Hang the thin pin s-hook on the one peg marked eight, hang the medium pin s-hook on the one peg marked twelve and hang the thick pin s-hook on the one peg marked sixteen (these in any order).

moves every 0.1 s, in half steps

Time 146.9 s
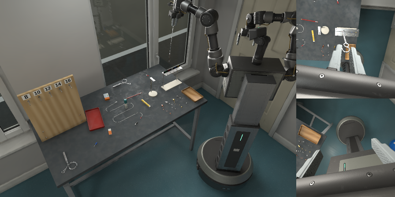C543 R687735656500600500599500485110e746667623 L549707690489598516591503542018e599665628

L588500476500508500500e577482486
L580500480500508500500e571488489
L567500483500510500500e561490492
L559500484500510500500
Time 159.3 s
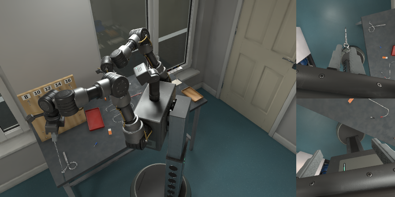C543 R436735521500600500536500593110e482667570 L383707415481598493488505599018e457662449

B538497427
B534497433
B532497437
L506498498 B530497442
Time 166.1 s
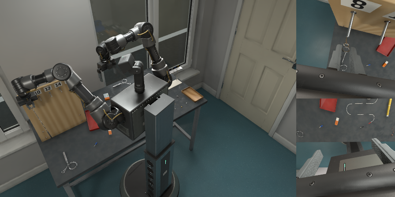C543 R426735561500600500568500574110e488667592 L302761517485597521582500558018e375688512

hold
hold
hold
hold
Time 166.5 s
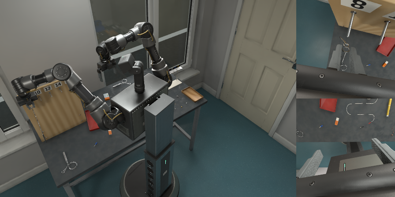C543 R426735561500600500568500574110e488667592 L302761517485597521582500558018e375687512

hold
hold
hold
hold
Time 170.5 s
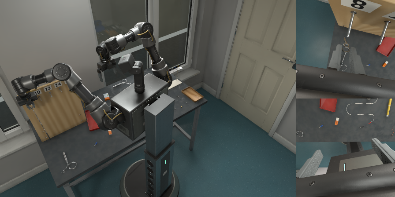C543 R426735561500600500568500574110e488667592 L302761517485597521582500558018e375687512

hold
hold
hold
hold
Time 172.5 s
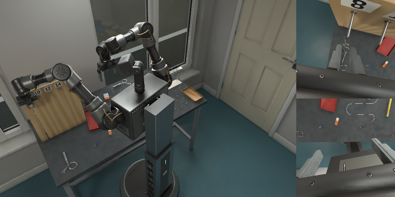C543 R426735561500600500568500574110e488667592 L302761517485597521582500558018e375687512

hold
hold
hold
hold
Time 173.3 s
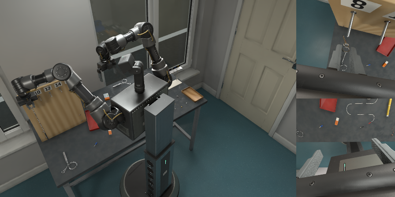C543 R426735561500600500568500574110e488667592 L302761517485597521582500558018e375687512

hold
hold
hold
hold
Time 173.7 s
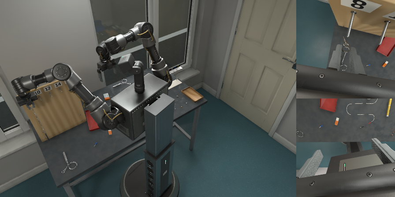C543 R426735561500600500568500574110e488667592 L302761517485597521582500558018e375687512

hold
hold
hold
hold
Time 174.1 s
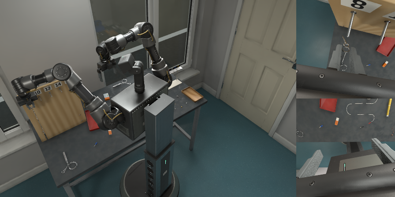C543 R426735561500600500568500574110e488667592 L302761517485597521582500558018e375687512

hold
hold
hold
hold
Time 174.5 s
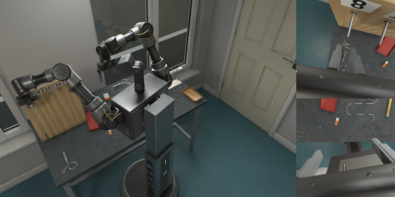C543 R426735561500600500568500574110e488667592 L302761517485597521582500558018e375687512

hold
hold
hold
hold
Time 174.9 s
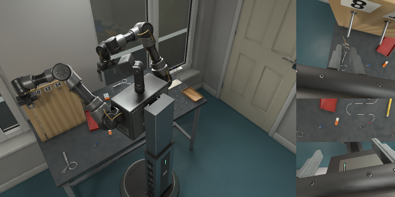C543 R426735561500600500568500574110e488667592 L302761517485597521582500558018e375687512

hold
hold
hold
hold
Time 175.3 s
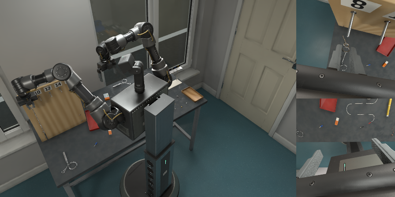C543 R426735561500600500568500574110e488667592 L302761517485597521582500558018e375687512

hold
hold
hold
hold
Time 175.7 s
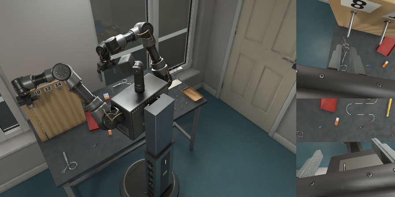C543 R426735561500600500568500574110e488667592 L302761517485597521582500558018e375687512

hold
hold
hold
hold
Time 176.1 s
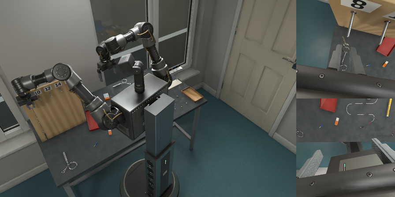C543 R426735561500600500568500574110e488667592 L302761517485597521582500558018e375687512

hold
hold
hold
L491498511496500498500
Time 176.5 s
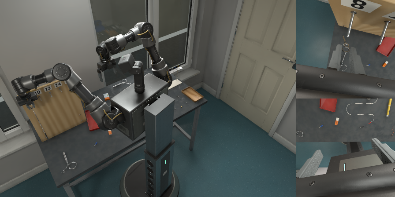C543 R426735561500600500568500574110e488667592 L302761517485597521582500558018e375687512

L482498523494500498500
L480500527492500495500
L482500523494500496500
L484500521494500496500
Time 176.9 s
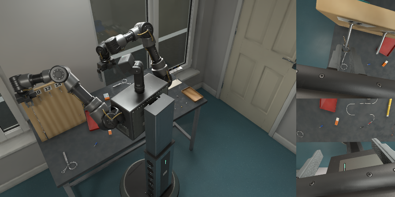C543 R426735562500600500568500574110e488667592 L298760522488598516582500557018e371690511

L486498521494500496500
L486500521
L484500523
L487502519
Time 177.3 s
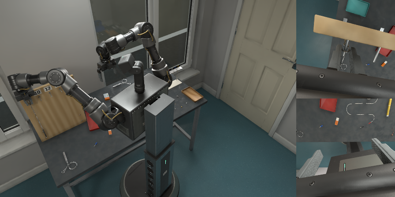C543 R426735561500600500568500574110e488667592 L295761526490599514582500557018e367693509

L491504513500500500514
hold
L500502502
hold
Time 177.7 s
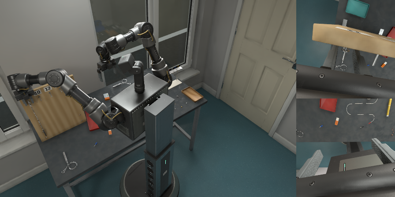C543 R426735561500600500568500574110e488667592 L294761527490599514582500558032e366694509

hold
hold
hold
hold
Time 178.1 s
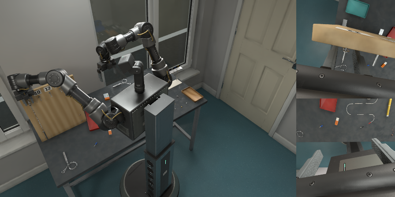C543 R426735561500600500568500574110e488667592 L294761527490599514582500558032e366695509

hold
hold
hold
hold
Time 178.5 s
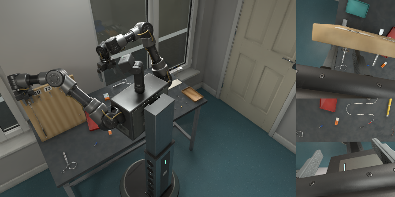C543 R426735561500600500568500574110e488667592 L294761527490599514582500558032e366695509

hold
hold
hold
hold
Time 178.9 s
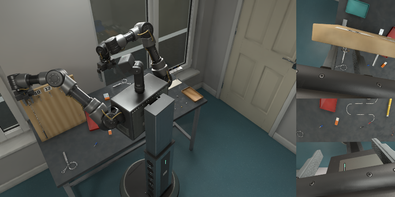C543 R426735561500600500568500574110e488667592 L294761527490599514582500558032e366695509

hold
hold
hold
hold
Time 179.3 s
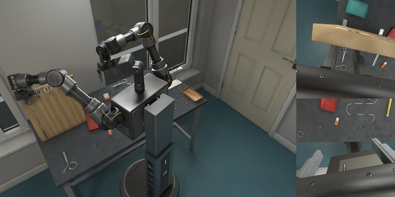C543 R426735561500600500568500574110e488667592 L294761527490599514582500558032e366695509

hold
hold
hold
hold
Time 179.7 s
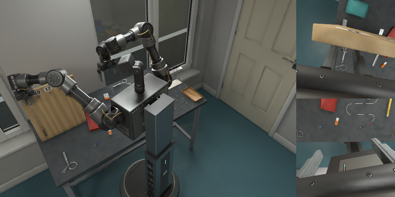C543 R426735561500600500568500574110e488667592 L294761527490599514582500558032e366695509

hold
hold
hold
hold
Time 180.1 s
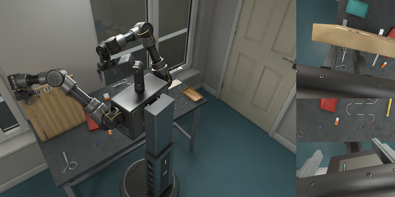C543 R426735561500600500568500574110e488667592 L294761527490599514582500558032e366695509

hold
hold
hold
hold
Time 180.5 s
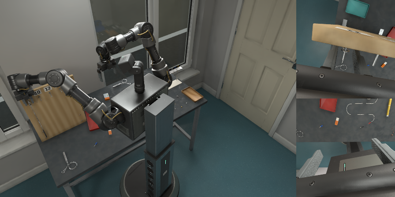C543 R426735561500600500568500574110e488667592 L294761527490599514582500558032e366695509

hold
hold
hold
hold
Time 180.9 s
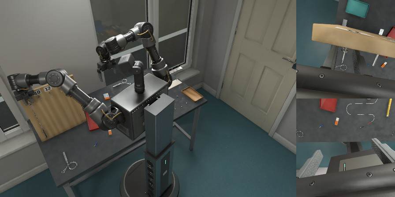C543 R426735561500600500568500574110e488667592 L294761527490599514582500558032e366695509

hold
hold
L502492498
L507488492500502500500
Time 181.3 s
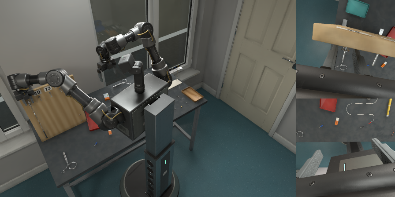C543 R426735561500600500568500574110e488667592 L295761527490599514582500557032e366694509

L515482481500506502500
L524482468498510502500
L534480452496514502500
L543484439494518500500e536466501
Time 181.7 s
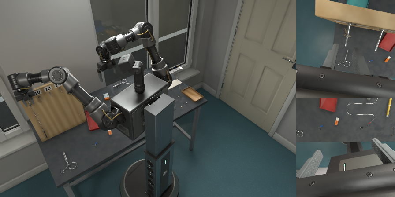C543 R426735561500600500568500574110e488667592 L300757520490599513586502551032e370691510

L551494428494522500500e544462503
L558506418494524500500
L558524418496522500500e533482518
L556538422494522500500e523490518
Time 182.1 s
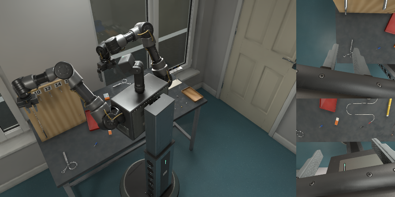C543 R426735561500600500568500574110e488667592 L311760504492599512593503537032e378685512

L549556429494522500500e510504523
L545568433494524500500
L540582441494524500500
L538590445494524500500
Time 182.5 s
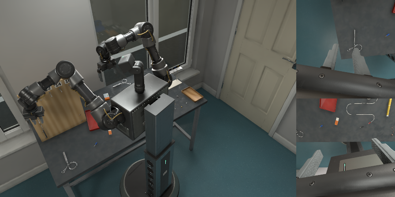C543 R426735561500600500568500574110e488667592 L319774492493599509598505521032e377688516

L536594447494522500500
L536594447494522500500
L536594447494522500500e456550503
L536596447496524498500
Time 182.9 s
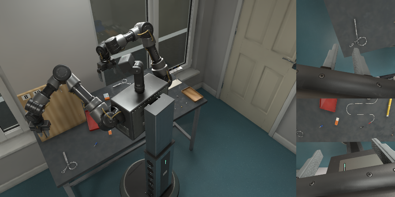C543 R426735561500600500568500574110e488667592 L326793481495600507600505506032e369698520

L536594447496524498500
L536594447496524500500
L536594448496522500500
L536594448494522500500
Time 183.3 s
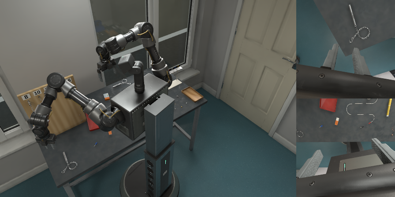C543 R426735561500600500568500574110e488667592 L333812471496600505599504490032e358710517

L534598450494522498500e448572470
L529596456496524500500e452574468
L527600464498524498500e454582471
L522600470496522500500e461600485
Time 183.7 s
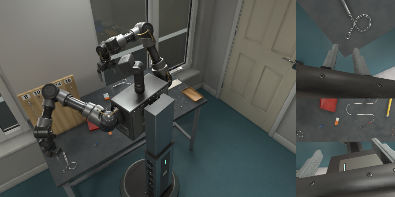C543 R426735561500600500568500574110e488667592 L339831462498600503596503474032e348725511

L516598479496522498500e469602492
L509590489496522500500
L504576496496522500500
L502560498498518500500
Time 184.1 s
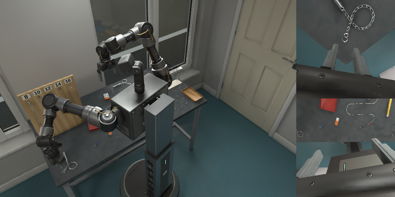C543 R426735561500600500568500574110e488667592 L341849460499600501591501459032e344744510

L500542500498512498500
L500526500498508500500
L500512500
L500504500
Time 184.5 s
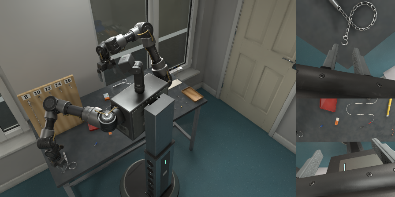C543 R426735561500600500568500574110e488667592 L341854460500600500589500455032e343750510

L500500500
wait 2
L498518498
L496538496500500498500
L496548496
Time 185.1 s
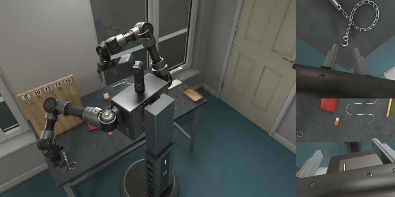C543 R426735561500600500568500574110e488667592 L340857460500600500589500455032e343753510

L498542498
L500532500
L502520500
L502512500
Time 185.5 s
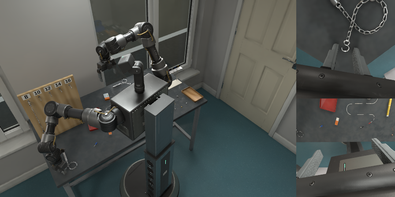C543 R426735561500600500568500574110e488667592 L340864459501600500589499455032e343759509

L500508500
hold
L500502500
hold
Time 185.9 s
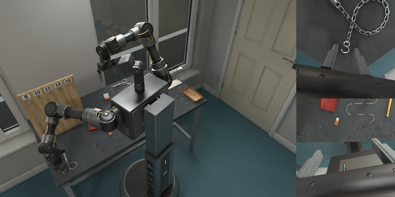C543 R426735561500600500568500574110e488667592 L340865459500600500589500455032e343760509

L500500500500500500497
hold
L502500500500500500497
hold
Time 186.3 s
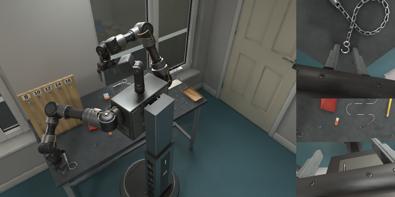C543 R426735561500600500568500574110e488667592 L340865459500600500589500455026e343760509

L500500500500500500497
L500500500
L500500500500500500497
hold
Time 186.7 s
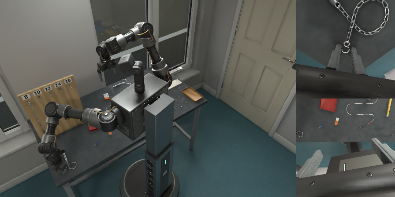C543 R426735561500600500568500574110e488667592 L340865459500600500589500455020e343760509

L500500500500500500497
hold
L500500500500500500497
hold
hold
L500500500500500500497
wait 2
L500494500
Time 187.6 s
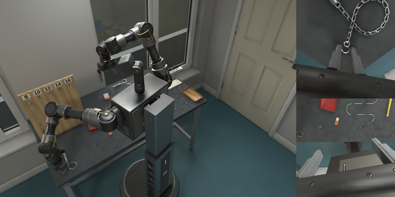C543 R426735561500600500568500574110e488667592 L340865459500600500589500455018e343760509

L500488500
L502478502502498500500
L502470504504494502500e495464490
L502460506508490505500e495458486
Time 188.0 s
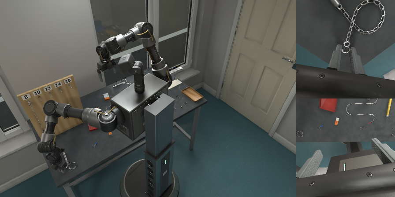C543 R426735561500600500568500574110e488667592 L340861460499600502590501457018e342756508

L501452508510486505500e495452484
L501444512510484505500e497440482
L503436516512482507500e501432488
L504424522512480507500e507426490
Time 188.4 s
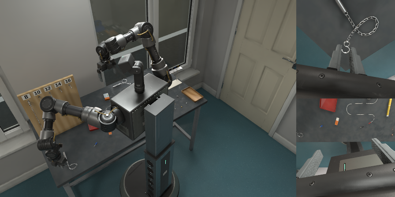C543 R426736561500600500568500574110e488667592 L340849462494599509594508468018e342745505

L504416526514480505500
L504406530514482505500
L504402532514482505500
L503398538514482505500
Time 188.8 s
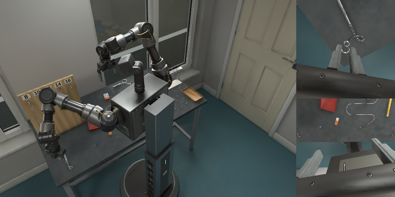C543 R426735561500600500568500574110e488667592 L341830468489598516597514482018e345728505

L501398542514482503500
L499400544514482503500
L495400546514482503500e557406516
L493400546514482503500
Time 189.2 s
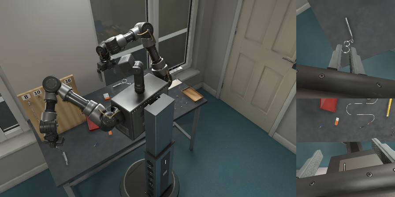C543 R426735561500600500568500574110e488667592 L341810477484596524598518496018e355709508

L491398545514482503500e572402507
L489400543514484503500e578402500
L485400545516484503500e578412500
L483402545516484501500e574434507
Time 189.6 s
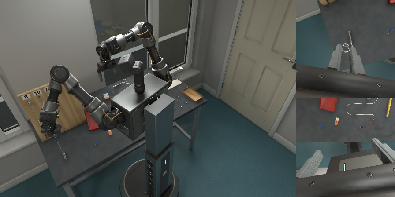C543 R426735561500600500568500574110e488667592 L338790486479593531598520509018e370690509

L481404545516482501500e569446511
L480410549516482501500e568452509
L482418555516484501500e573448495
L485428561516484501500e569454495
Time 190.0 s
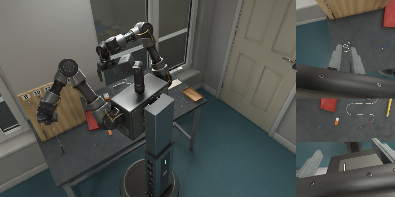C543 R426735562500600500568500574110e488667592 L334773496474589538596518523018e384680511

L491436566518484501500
L495446572518484501500
L496456576518484501500
L496466580518484499500
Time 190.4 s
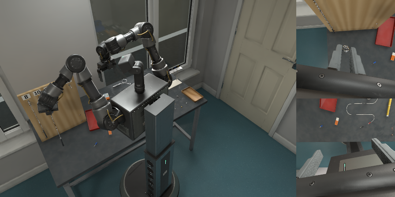C543 R426735561500600500568500574110e488667592 L333763510469584545592515536018e394675514

L494474580518484499500e534498529
L496484580518484499500e533494516
L496490576518484499500e529494512
L499496570520484499500e519500515
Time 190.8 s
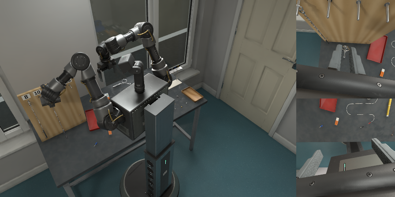C543 R426735561500600500568500574110e488667592 L332760526465579551588509547018e401675518

L497500562520486499500
L496502554518486499500
L493500544516488497500
L492500533514490499500
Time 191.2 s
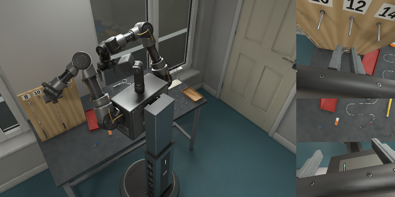C543 R426735562500600500568500574110e488667592 L331760536461573556583502556018e402677523

L492500523510494499500
L493500516506496500500
L495498512
L498498506
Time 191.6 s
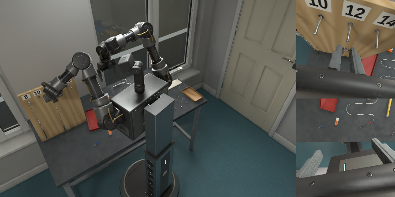C543 R426735561500600500568500574110e488667592 L330760539459571558582500558018e401678525

hold
hold
hold
hold
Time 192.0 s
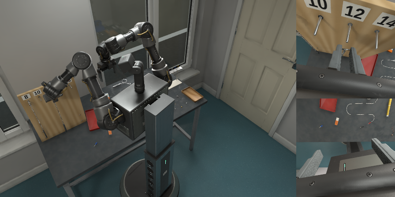C543 R426735561500600500568500574110e488667592 L330760539459571558582500558018e402678525

hold
hold
hold
hold
